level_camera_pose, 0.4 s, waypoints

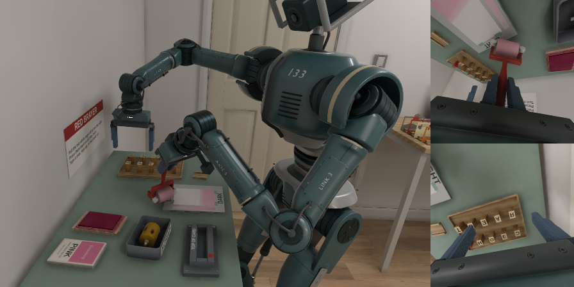R -248 411 971, 0 100 0, -100 0 4, 110. L -111 387 774, -44 77 46, -71 2 -71, 18. Base. Camera 520, 3 37 93, 100 -7 0
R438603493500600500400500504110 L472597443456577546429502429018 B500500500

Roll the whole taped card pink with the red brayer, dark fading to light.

L460596432444577530455501411000
